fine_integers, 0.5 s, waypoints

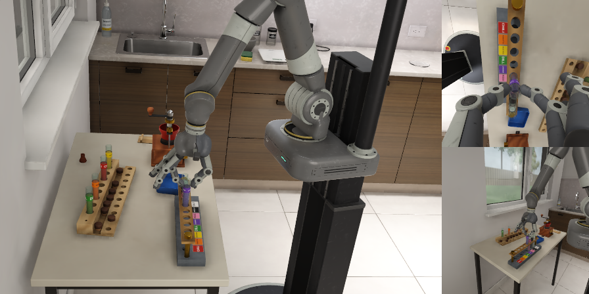R 434 -13 183, 7 -1 -100, 97 -23 7, 16, tips 0 -22 175, 30 95 176, 0 18 177, -30 108 170. Base. Camera 887 1380 1059, -33 -83 -45, -94 33 9
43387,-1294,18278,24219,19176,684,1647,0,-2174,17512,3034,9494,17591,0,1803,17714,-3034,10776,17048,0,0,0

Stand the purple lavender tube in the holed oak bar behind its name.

43417,-1285,14334,24205,19165,723,222,0,-1089,17119,3034,9487,17592,0,209,17110,-3034,10840,16949,15,-1,1
